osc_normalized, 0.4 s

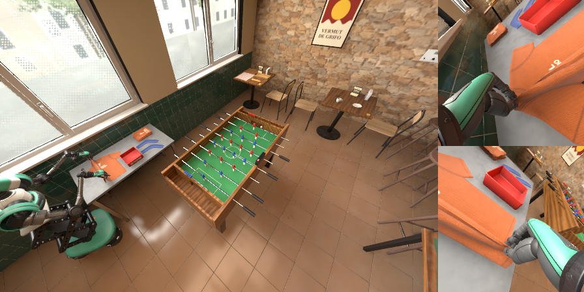R 541 -20 90, 1 0 -100, 100 1 1, 0, tips 15 34 124, 21 49 125, 5 50 126, -12 47 121, -28 88 110. L 531 392 86, 1 0 -100, -100 0 -1, 1, tips 16 -35 125, 21 -50 126, 9 -51 125, -12 -47 122, -28 -49 109. Base. Camera 780 -1571 1436, 48 47 -74, 65 -76 -6

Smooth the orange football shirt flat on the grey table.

[0.157, 0.003, 0.177, 0.000, 0.000, 0.000, 1.00, 0.000, 0.000, 0.000, 0.000, 0.000, 0.000, 0.000, 0.000, 0.000, 0.000, 0.000, 0.000, 0.000, 0.000, 0.000, 0.157, 0.003, 0.176, -0.011, 0.011, 0.014, 1.00, 0.000, 0.000, 0.000, 0.000, 0.000, 0.000, 0.000, 0.000, 0.000, 0.000, 0.000, 0.000, 0.000, 0.000, 0.000, 0.000, 0.000, 0.000]
